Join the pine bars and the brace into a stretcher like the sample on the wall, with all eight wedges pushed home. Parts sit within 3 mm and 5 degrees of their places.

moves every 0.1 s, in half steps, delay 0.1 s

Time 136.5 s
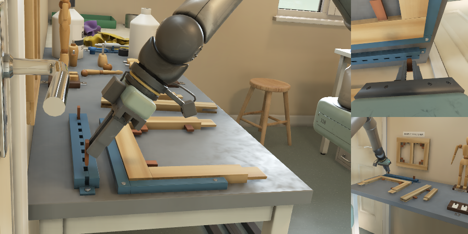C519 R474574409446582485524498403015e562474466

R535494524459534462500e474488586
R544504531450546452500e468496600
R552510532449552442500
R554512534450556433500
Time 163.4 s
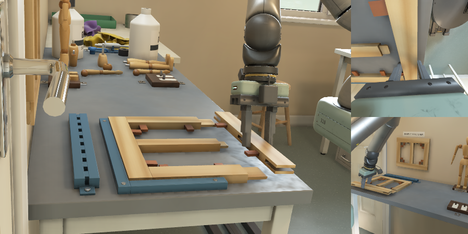C519 R552582448504595468596505528039e563470535

hold
R500500500
hold
hold
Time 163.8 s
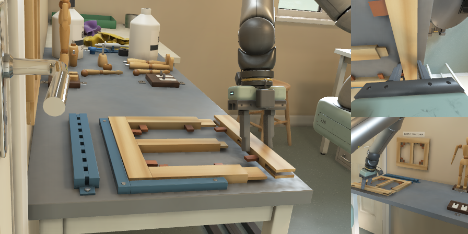C519 R552584448509595470596500529039e561473536

R498506500
R496514500
R494510499
R494502499
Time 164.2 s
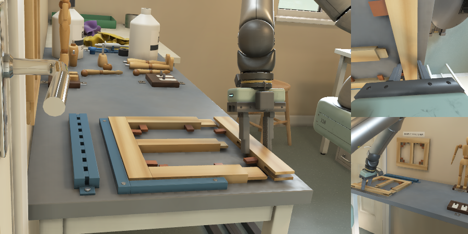C519 R551585448509595470596500529039e560473535

R492502497
R490502497
hold
R496502502500502500500
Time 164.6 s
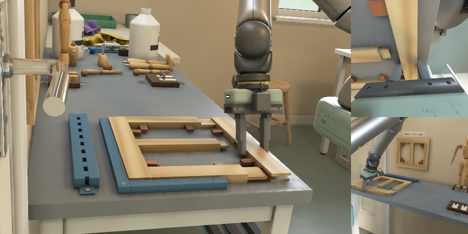C519 R550586448509595470596500529039e560474535

R492502501500504500500
R488502499500506500500
hold
hold
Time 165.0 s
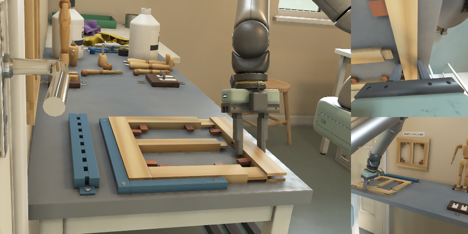C519 R548586448509595470596500527039e560474535

hold
R496502498
R492502497
R485502496500502500500
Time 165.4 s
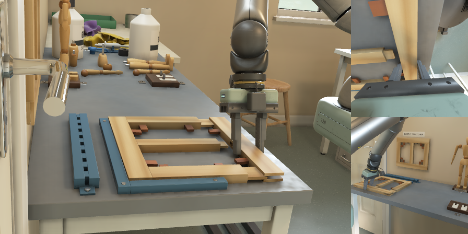C519 R547586447508595470597500526039e559474535

R481502496
R477502495
R477502493
R479502492
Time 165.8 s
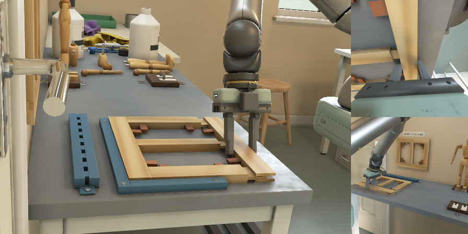C519 R543586446508595469597500525039e558476534

R481502494
R486502498
R492502499
R496502498
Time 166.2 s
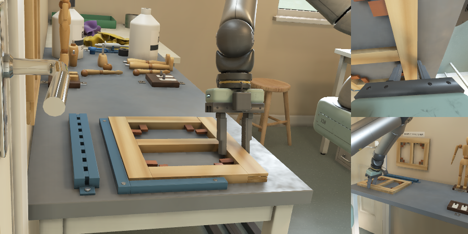C519 R540585445508595470597500526039e556478534

hold
hold
R496502498500502500512
hold
hold
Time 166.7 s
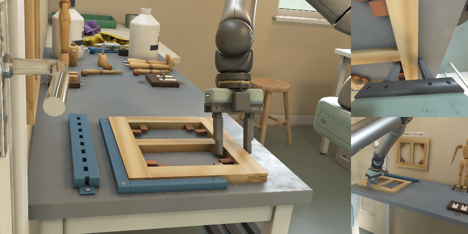C519 R539586445508595470597500526051e556478534

hold
R500496500
R500490500
R500478500e509494509
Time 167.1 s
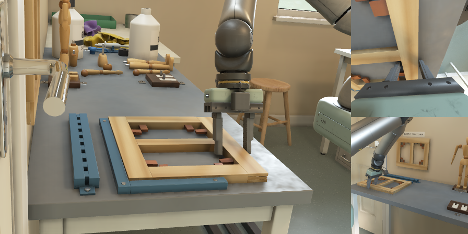C519 R539585445508595470597500525051e556478534

R500464500e514488514
R495448507502500504500e524476515
R484436516503500510500
R473424527506502515540
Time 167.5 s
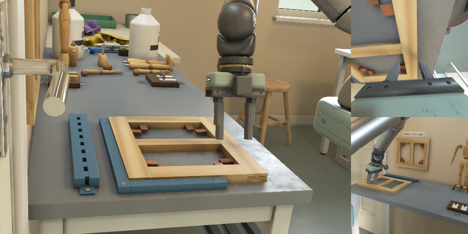C519 R538576446506595470597502525051e560475536

R462414539511504521500
R455408548511504525500
R452404552511502527500e576446511
R452406550513504527500e571454508
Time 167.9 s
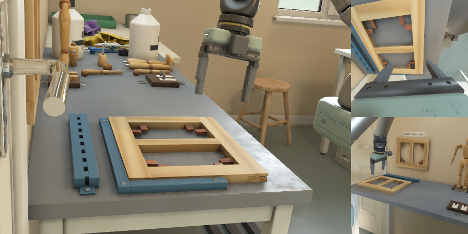C519 R530556455489597477596516523091e574462539

R455414546511504525500e565460502
R462432537508502519500
R475454525506502513500
R486476514505502507500
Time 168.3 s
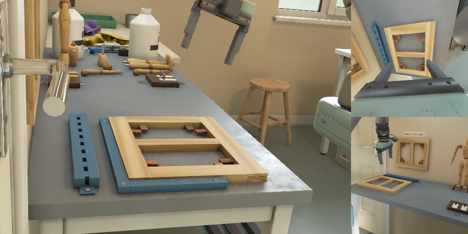C519 R521540464474595485593529523091e588453540

R495490507
hold
hold
hold
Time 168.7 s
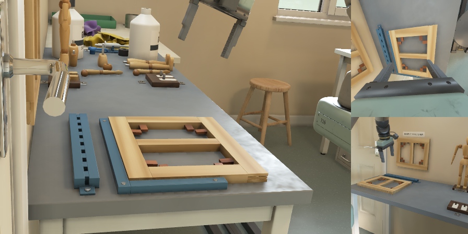C519 R520537466471595487592532523091e591452540

hold
hold
hold
hold
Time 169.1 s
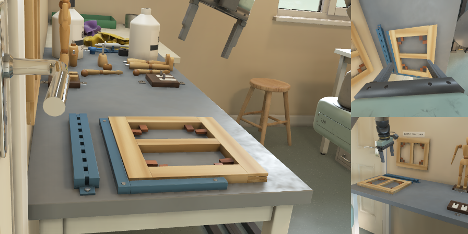C519 R520537466471595487592532523091e591452540

hold
hold
hold
hold
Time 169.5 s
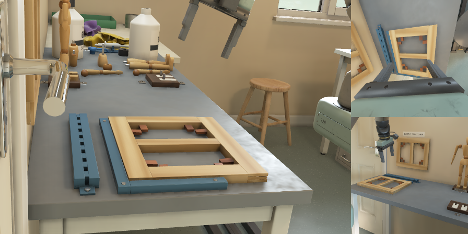C519 R520537466471595487592532523091e591452540

done
